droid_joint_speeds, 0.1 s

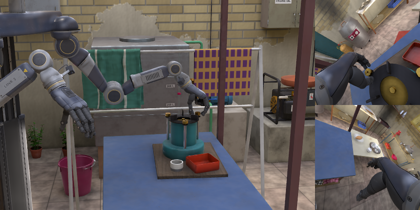R joints 54 57 -66 120 40 -98 40, 463 -204 331, 0 0 -100, 100 0 0, 96, tips 15 -12 123, 21 106 124, 4 106 125, -13 107 122, -28 104 102. L joints 46 45 -10 62 12 -70 -9, 546 566 203, -2 0 -100, -88 -48 1, 32, tips 15 -24 124, 23 -72 125, 7 -70 125, -10 -41 61, -22 -40 55. Torso joints 714. Base. Camera 1268 -1162 735, -46 85 -26, 88 48 -1

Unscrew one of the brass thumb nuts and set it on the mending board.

[0.00, 0.00, 0.00, 0.00, 0.00, 0.00, 0.00, 0.00, 0.000, 0.000, 0.000, 0.000, 0.000, 0.000, 0.000, 0.000, 0.000, 0.000, 0.000, 0.000, 0.000, 0.000, 0.000, 0.24, 0.60, 0.03, -1.07, 1.37, -0.42, -2.54, 0.68, 0.000, 0.000, 0.000, -0.001, 0.014, -0.002, 0.000, 0.000, 0.000, 0.000, 0.000, 0.000, 0.000, 0.000, 0.000, 0.000, 0.000, 0.000, 0.00]
